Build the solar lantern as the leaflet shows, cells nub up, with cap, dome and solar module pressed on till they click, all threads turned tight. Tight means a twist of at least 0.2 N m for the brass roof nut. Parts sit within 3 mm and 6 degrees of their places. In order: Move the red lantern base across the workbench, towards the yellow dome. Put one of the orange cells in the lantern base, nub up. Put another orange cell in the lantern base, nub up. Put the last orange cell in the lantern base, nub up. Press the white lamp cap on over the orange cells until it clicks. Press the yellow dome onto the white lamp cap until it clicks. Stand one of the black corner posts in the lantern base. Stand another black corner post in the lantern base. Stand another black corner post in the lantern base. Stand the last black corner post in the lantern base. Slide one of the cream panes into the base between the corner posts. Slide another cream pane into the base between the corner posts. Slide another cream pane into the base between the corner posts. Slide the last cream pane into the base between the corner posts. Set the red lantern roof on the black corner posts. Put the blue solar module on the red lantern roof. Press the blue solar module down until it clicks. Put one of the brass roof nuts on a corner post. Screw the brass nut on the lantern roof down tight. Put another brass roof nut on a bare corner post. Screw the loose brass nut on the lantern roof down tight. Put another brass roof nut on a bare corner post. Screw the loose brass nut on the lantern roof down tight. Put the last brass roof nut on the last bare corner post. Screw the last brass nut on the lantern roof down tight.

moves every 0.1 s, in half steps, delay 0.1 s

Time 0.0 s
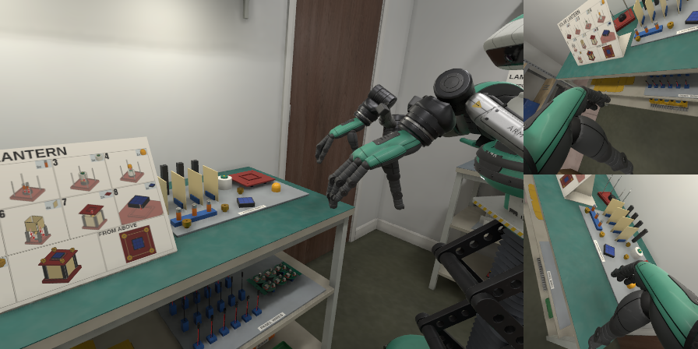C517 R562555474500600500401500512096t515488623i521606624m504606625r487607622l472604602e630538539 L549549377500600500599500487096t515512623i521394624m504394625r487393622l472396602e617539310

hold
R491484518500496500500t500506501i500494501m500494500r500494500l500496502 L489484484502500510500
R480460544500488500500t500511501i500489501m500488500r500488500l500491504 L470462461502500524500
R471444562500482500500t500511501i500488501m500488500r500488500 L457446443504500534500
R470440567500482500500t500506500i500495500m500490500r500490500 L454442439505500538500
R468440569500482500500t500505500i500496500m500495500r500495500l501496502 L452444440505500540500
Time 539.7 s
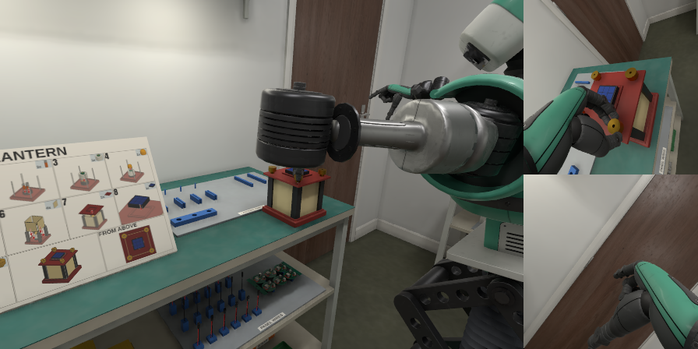C517 R618519558459576550452435559072t516488623i515606623m506544574r490540566l479539559e725511481 L529562455499600499480499402018t516470624i524437625m506438625r490460561l479460555e511512348

L502498499502602499500r500499497l500499498
L502498499502610499500
L502496499502614499500e495504596
L502496499500616500500r500499498l500499499
L502498499501616502500e510496606
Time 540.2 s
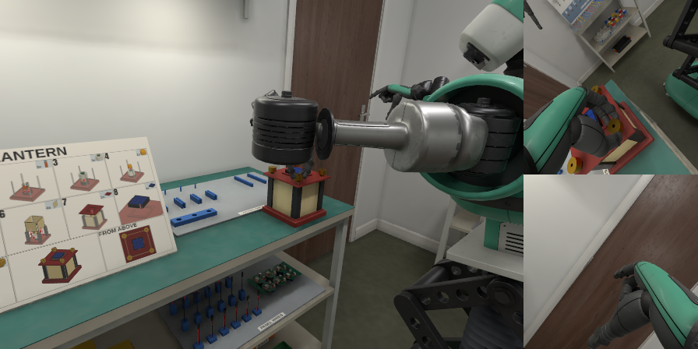C517 R618519558459576550452435559072t516488623i515606623m506544574r490540566l479539559e725511481 L529562455500600500405500469018t516470624i524437625m506438625r490459557l478459552e509515370

L502498499500608500500t500490497i499507498m500507497r500499499
L501496497500568500500t500496499i499502499m500502499r500500501
L501498497498518501500t500501500i500499500m500499500r500501501l500501501
L499498498499460503500i500498500m500498500
L499498498498414501500t500501500i500498500m500498500e486496422
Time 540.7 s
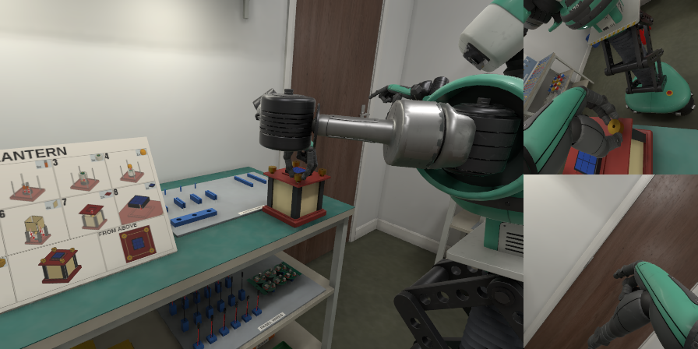C517 R618519558459576550452435559072t516488623i515606623m506544574r490540566l479539559e725511481 L529561455500600500403500525021t515472624i524436625m506437626r490459557l478459552e511515380

L498498497500390500500t500502500i500497500m500497500
L499498498500384500500t500503500i500497500m500497500
L499500498502382499500t500502500m500497500e501492397
L500500500502384499500i500498500m500497500r500500501l501500501
L502498499502392499500r500501504l501502503
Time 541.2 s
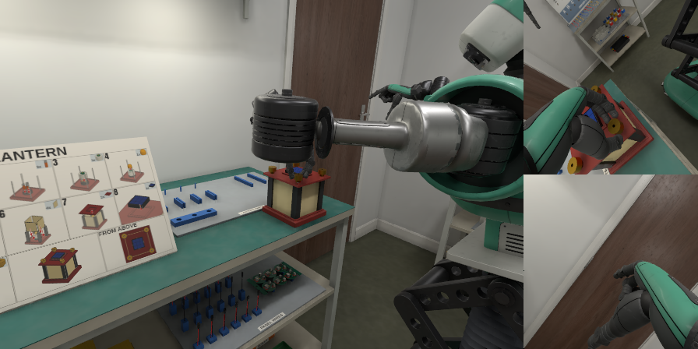C517 R618519558459576550452435559072t516488623i515606623m506544574r490540566l479539559e725511481 L529562455499600499426499433028t515475624i524432625m506432626r490459557l478460552e510513355

L502500499502398499500l501501505
L503500501502402499500
L503500501502404499500r500500502l500500503
L503498501500404500500r500500502e499488503
L502500499501402502500r500500502l500500502
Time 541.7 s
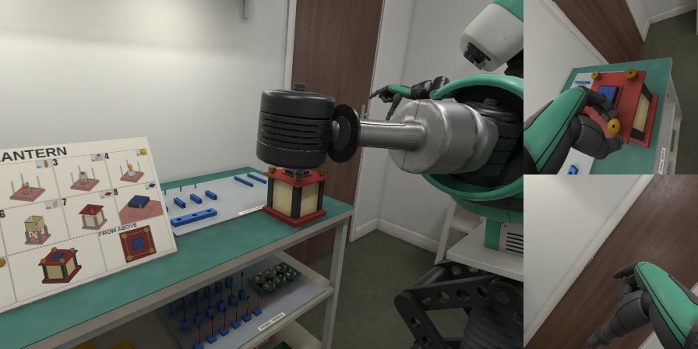C517 R618519558459576550452435559072t516488623i515606623m506544574r490540566l479539559e725511481 L529562455500600499498499400029t515475624i524431625m506431626r490460562l479461557e511512347

L501500502501398502500r500500502
L501500502498392501500r500500502e491476582
L501498502498388501500t500498500i499503500m500503500r500500502
L500498500499384503500t500495500i499505500m500506500
L503498501499390503500i500505500e509486613
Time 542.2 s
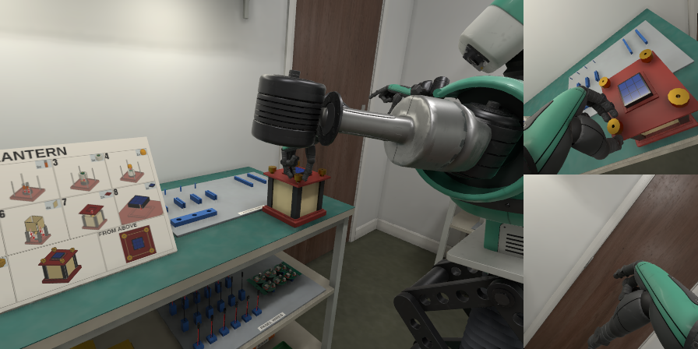C517 R618519558459576550452435559072t516488623i515606623m506544574r490540566l479539559e724512481 L529561455501600500586499448027t515474624i524432625m506432626r490460565l478461559e510507368

L503500501497430502500t500501500i500505500m500506500
L500498500497482502500i500505500m500506500
L499500498498542501500i500506500m500501499
L501500497500586500500t500496499i500502499m500503498e490506413
L503500498502610499500t501490498i499503498m500504497r500499499l501500499
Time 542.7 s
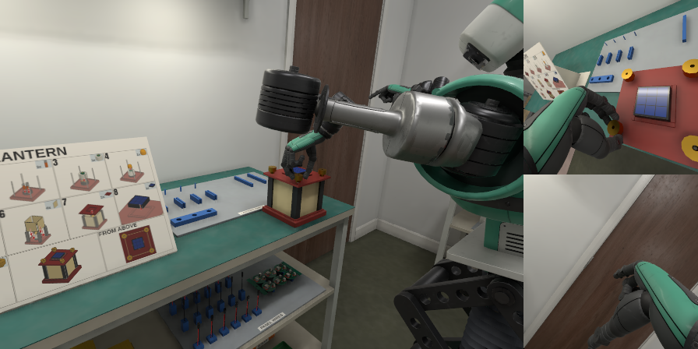C517 R618519558459576550452435559072t516488623i515606623m506544574r490540566l479539559e725511481 L529561455500600500597500475022t515474624i524438626m506438626r490460566l478461559e510506374

L503498498502616499500t501485496i498506497m499507497r500500497l501500497
L502498499502612499500t501485496i498508497m499508497
L502498499503608501500t500487497r500500497e510516427
L502496499504604500500t500488497r500500497l501500498
L500496500503600498500l501499498
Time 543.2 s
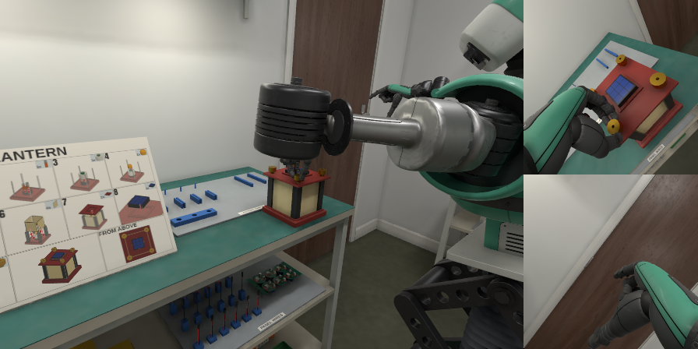C517 R618519558459576550452435559072t516488623i515606623m506544574r490540566l479539559e725511481 L529562455499600499524499403019t516471624i523437625m506438625r490460562l479461556e511511348

L499496498503596498500r500500497l500500498
L499496498504596500500l500500498e496502521
L500496500503598501500r500499497l500500498
L500496500502604499500
L500496500502610499500
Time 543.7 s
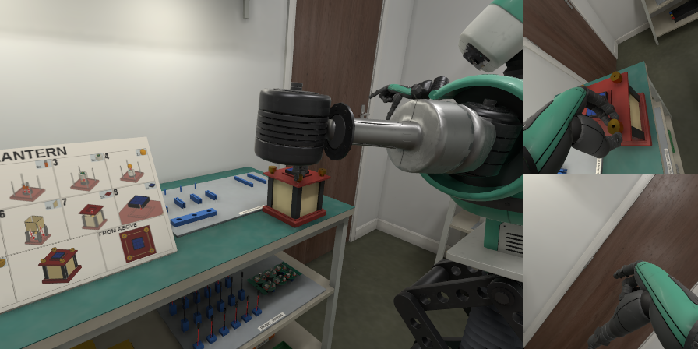C517 R618519558459576550452435559072t516488623i515606623m506544574r490540566l479539559e725511481 L529562455499600499440499420019t516471624i523437625m506438625r491460558l479460553e510513355

L500496500502614499500t499488497r499499499l500499499e495506594
L500496500502616499500
L500496500500616500500e510498606
L500496500500612500500r500499499l500499499
L500496500500574500500
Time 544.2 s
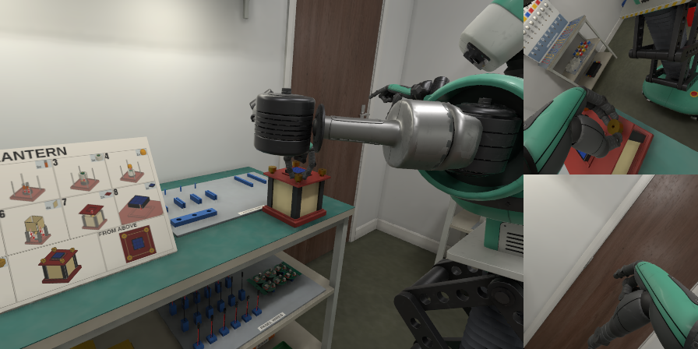C517 R618519558459576550452435559072t516488623i515606623m506544574r490540566l479539559e725511481 L529562455499600500400499509019t515471624i523437625m506438625r490459557l479459552e511514380

L500496500499530498500
hold
L500496500500502500500
hold
L500496500
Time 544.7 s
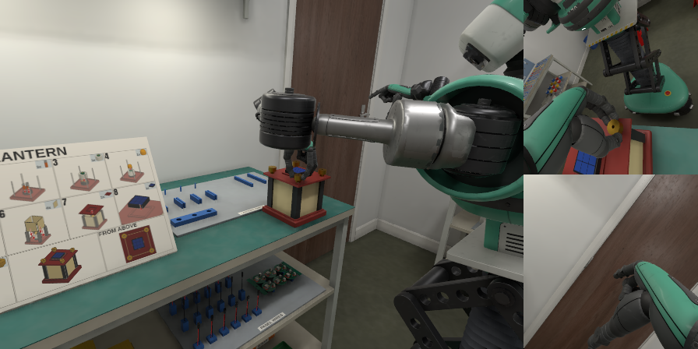C517 R618519558459576550452435559072t516488623i515606623m506544574r490540566l479539559e725511481 L529562455500600500405500532019t515471624i523437625m506438625r490458556l478458551e512514384

Lt499489497i499507498m500507497r500499499
L500496500500498500500t500495499i500503499m500503499
L500496500500492500500t500501500i500499500m500499500r500501500
L500496500500460500500r500501501e492496467
L500498500500420500500t500502500i500498500m500499500
L499500498500394500500t500502500i500498500m500498500
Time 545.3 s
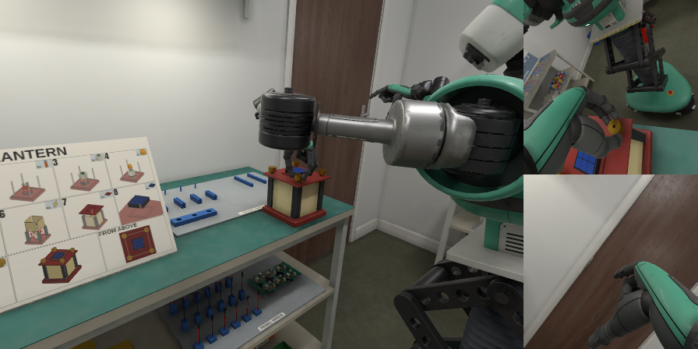C517 R618519558459576550452435559072t516488623i515606623m506544574r490540566l479539559e725511481 L529561455500600500401500513022t515473624i524435625m506437626r490458556l478458551e510514377

L498500497500386500500t500503500i500497500m500497500e492498393
L498500497499384498500m500496500r500500501l500500501
L499500498501384497500t500501500m500496500r500502503l500501504e506490405
L502500499502390499500i500499500r500501506l500501503
L503498498502398499500l501503504
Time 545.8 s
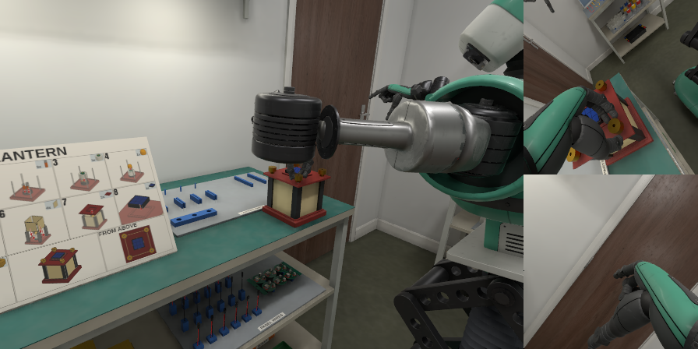C517 R618519558459576550452435559072t516488623i515606623m506544574r490540566l479539559e725511481 L529562455500600499438499422029t515476624i524432625m506432626r490460559l478459553e510512352

L504500500502404499500m501500500r500500503l501501503
L502500499500408500500r500500502l501501503
L500500500500408500500r500500502e502484499
L500502500498404501500r500500502l500500502
L503500501498400501500r500500502l500500502e491498547
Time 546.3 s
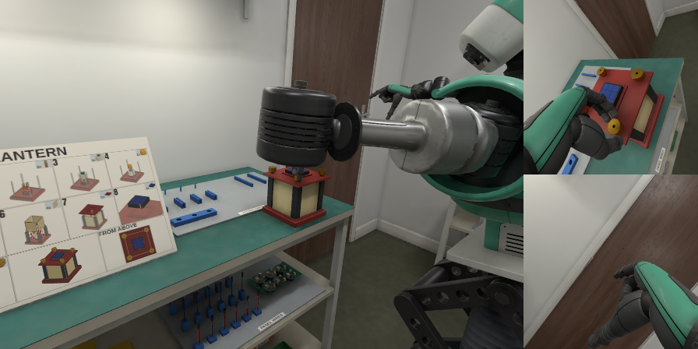C517 R618519558459576550452435559072t516488623i515606623m506544574r490540566l479539559e725511481 L529561455501600500519500402029t515476624i524432625m507432626r490460564l479461558e511510349

L501502502498394501500
L500502500499388503500i500501500m500501500
L500500500498386504500t500495500i500505500m500506500e499482615
L500500500497386502500
L500498500497416502500t500495500i500505500m500506500
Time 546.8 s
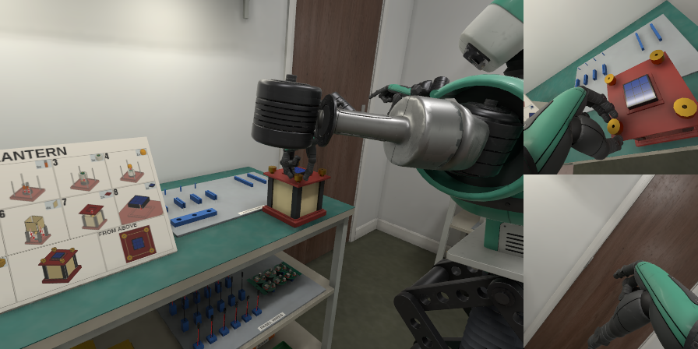C517 R618519558459576550452435559072t516488623i515606623m506544574r490540566l479539559e725511481 L529561455501600501592500462024t515474624i524434626m507435626r490460566l479461559e510508372

L502500499497466502500t501501500i500506500m500506500e506490538
L501500497498524501500i500506500m500501499
L501500497500576500500t501497499i500501499m500503498
L502500499500606500500t500490498i499502499m499504498r500500499l500500499
L502500499500616500500t501486496i499506497m499508497r500500497l500500497
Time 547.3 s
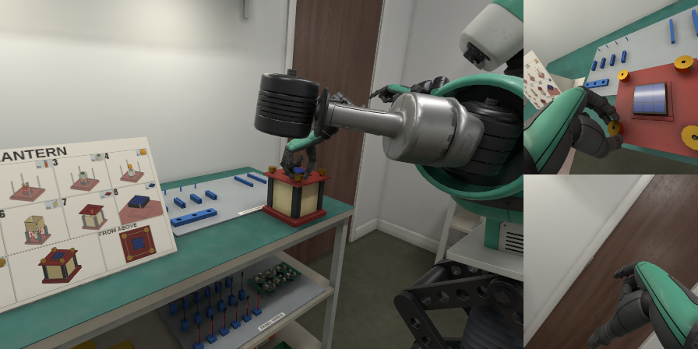C517 R618519558459576550452435559072t516488623i515606623m506544574r490540566l479539559e725511481 L529561455500600500593500463021t515474624i524438626m507437626r490460566l479461559e510508370

L502498499501614502500t501485496i498509497m499509497l501500497e507512398
L502498499503610501500r500500497
L502498499502606499500t500487497r500500497l501499498
L499498498503600498500l501499498
L499496498504598500500r500500497l500500498
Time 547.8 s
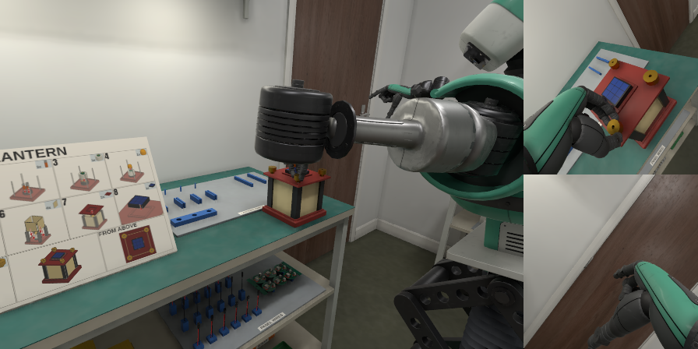C517 R618519558459576550452435559072t516488623i515606623m506544574r490540566l479539559e725511481 L529562455500600498511498401018t516471624i523438625m506438626r490460561l479460555e511512348

L499496498503596501500t500486496r500500497l500500498
L499498498502596499500
L497498499502602499500r500499498l500499498e490504557
L497496499502610499500
L500496500502614499500
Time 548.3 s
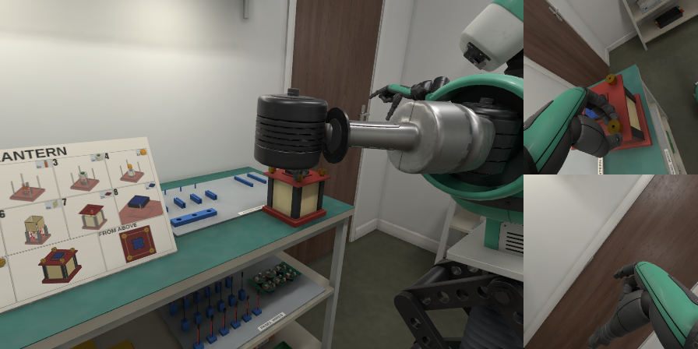C517 R618519558459576550452435559072t516488623i515606623m506544574r490540566l479539559e725511481 L529562455499600499437499422018t516471624i523438625m506438626r491460558l479460553e510514354

L500498500502616499500t499487496r499499499l500499499e500504598
L500498500502616499500
L500496500500616500500t499488497i499508498
L500498500500586500500t500494499i500504499m500504498
L500498500500536500500t501500500i500499500m500501500r501500500l500501500
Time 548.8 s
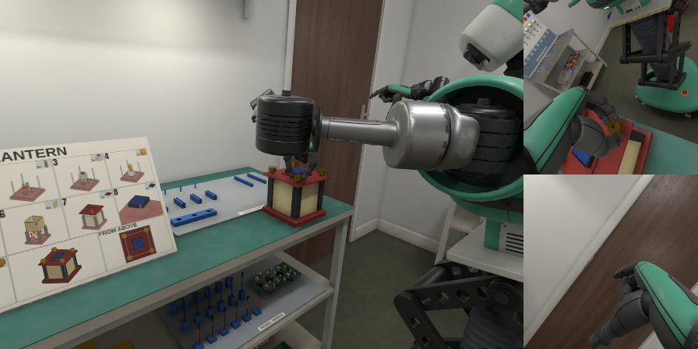C517 R618519558459576550452435559072t516488623i515606623m506544574r490540566l479539559e725511481 L529562455500600500402500522019t515471624i524438626m506438626r490458557l478459551e511516382

L500498500500476500500t500501500m500499500e496492481
L499498498498426501500t500501500i499498500m500498500
L497498499500396500500t500502500i500498500m500497500
L499500498500386500500t500503500i500497500m500497500e491498396
L499498498501386497500t500503500i500497500m500497500
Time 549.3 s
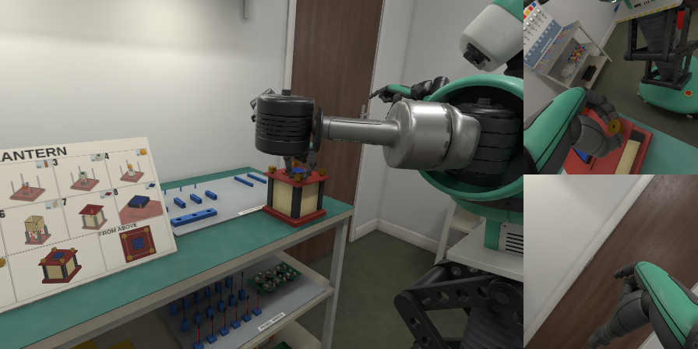C517 R618519558459576550452435559072t516488623i515606623m506544574r490540566l479539559e725511481 L529562455499600500401499485023t516473624i523434626m506435626r491458557l478460551e509515372

L500498500502386499500t500501500
L502500499502390499500m500497500r499500503l501501502
L502498499502398499500m500498499r499501504l501501505e510488436
L502498499502402499500r499501507
L502500499500404500500t499500500m501500499
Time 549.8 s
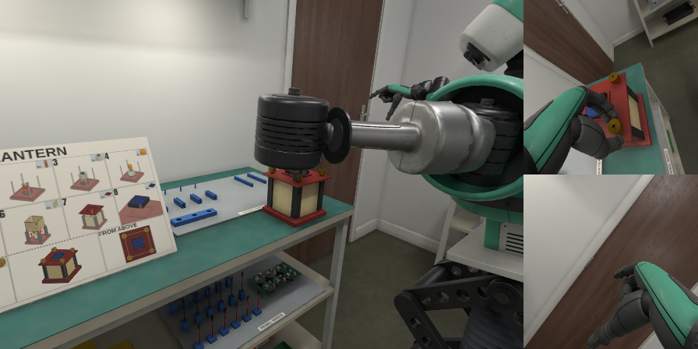C517 R618519558459576550452435559072t516488623i515606623m506544574r490540566l479539559e725511481 L529562455500600499459499409029t516475624i523432626m506431626r490459559l479461553e511513350

L503500501500406500500r500501504l500500502
L501500502500402500500r500500502l500500502e496486521
L500500500498398501500r500500502
L500500500499394503500l500500502
L500500500499390503500t500499500i500502499e494478595
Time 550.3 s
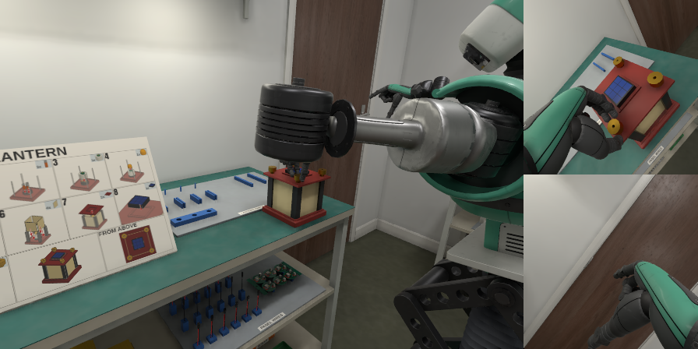C517 R618519558459576550452435559072t516488623i515606623m506544574r490540566l479539559e725511481 L529561455501600500553499415029t515475624i523432626m507431625r490460566l479461558e510509355

L501500502498386501500t500495500i500507499m500505500
L501498502497384502500i500506500
L502502499497416502500t500495500m500505500e510490592
Lt501500500i500499500m500505500
L499500498497524499500t501496499i500502499m500502499
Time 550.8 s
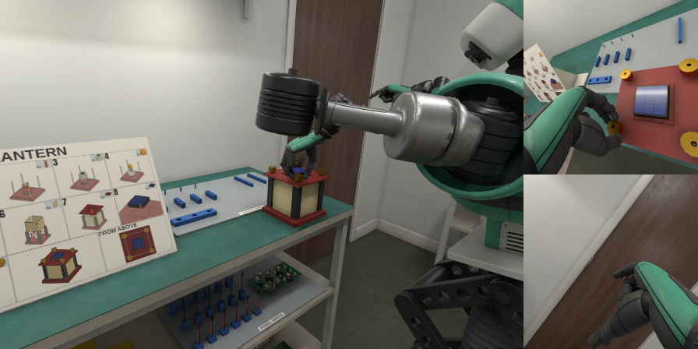C517 R618519558459576550452435559072t516488623i515606623m506544574r490540566l479539559e725511481 L529561455500600501599500484021t514472625i524437626m507435625r490460566l478461559e511506376

L499498498497576499500t501490497i499505498m499503498r500500498l501500499
L501498497500606500500t501486496i499507498m499504497r500500497l501500497
L501498497503614501500t500489497i499505499m500504499e501516388
L499498498503612501500t499488497i499506499m500504499r500500497l501500497
L500496500503608501500t499487496i499507498m500505498r500500497l501500498
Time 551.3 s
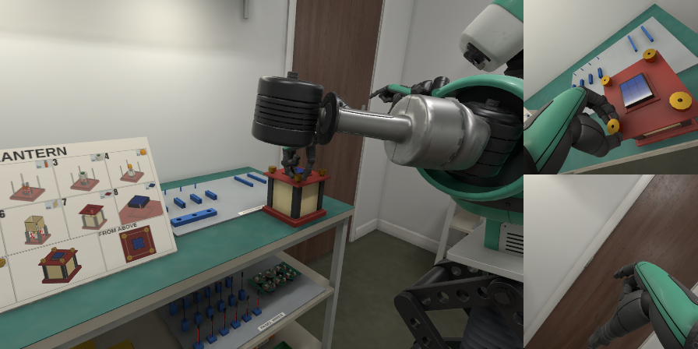C517 R618519558459576550452435559072t516488623i515606623m506544574r490540566l479539559e725511481 L529562455500600499563499422019t516470624i524437625m506436625r490460563l479461557e510509354

L500498500502604499500l500500498
L497496499502600499500i499508497m500506497r500500497l500500498
L497496499503598498500m500506498l500500498
L498496501503596498500r500499497l500499498e497502514
L498496501502596499500
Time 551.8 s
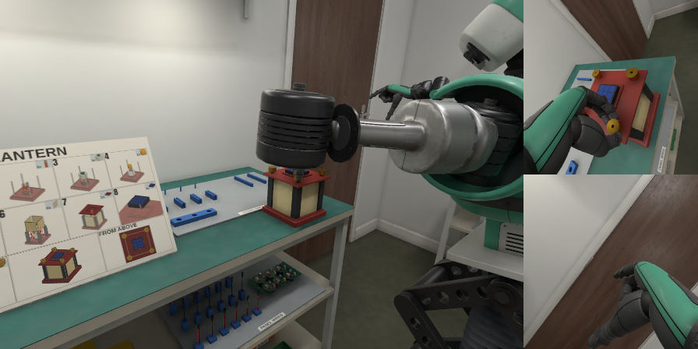C517 R618519558459576550452435559072t516488623i515606623m506544574r490540566l479539559e725511481 L529562455499600499485499401018t515470624i524437625m506436625r490460560l479461554e511512347

L498496501502600499500
L498496501502608499500r500499498l500499499
L498496501502614499500e493506590
L499496503500616500500
L501496502500616500500r500499499l500499499
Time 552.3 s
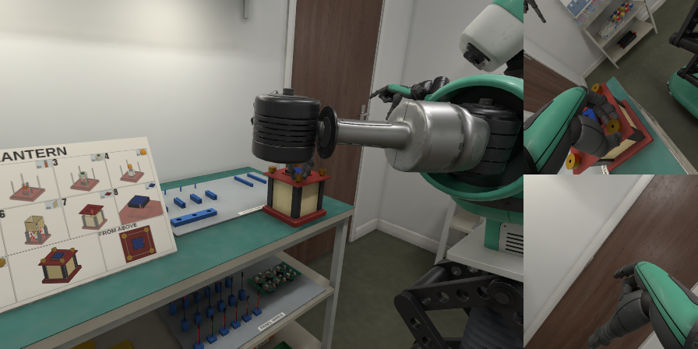C517 R618519558459576550452435559072t516488623i515606623m506544574r490540566l479539559e725511481 L529562454499600500412499453018t515470624i524437625m506436625r490459557l478459552e509514362

L501496502499616498500e516498609
L501496502499588498500
L501494502500542500500
hold
hold
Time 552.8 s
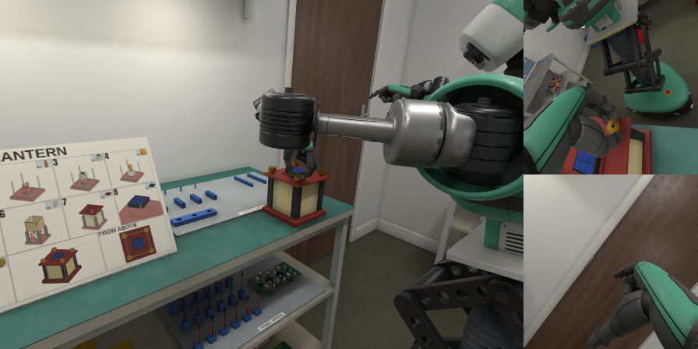C517 R618519558459576550452435559072t516488623i515606623m506544574r490540566l479539559e725511481 L529562455500600501405500531018t515470624i524437625m506436625r490458556l478458551e512514383

Lt499488497r499499500
hold
Lt499493498i499505499m500504498
L502496499500496500500t500499500i500501500m500501500r501500500
L502496499500476500500t500501500i500499500m500499500r501501500
L500498500498436501500t500501500i500498500m500498500
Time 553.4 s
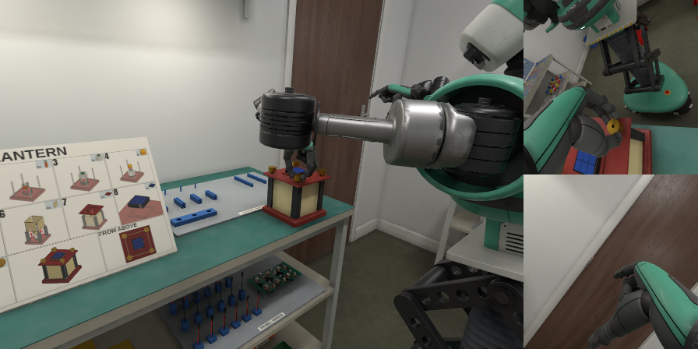C517 R618519558459576550452435559072t516488623i515606623m506544574r490540566l479539559e725511481 L529562455500600500405500530020t515471624i524437625m506436625r490457556l478458551e511514383

L500498500497402499500t500501500i500498500m500497500e486498418
L499500498499388498500t500502500i500498500m500497500
L501500497502386499500i500498500
L501500497502386499500e504488397
L501498497502388499500m500499500r500501504l500500503
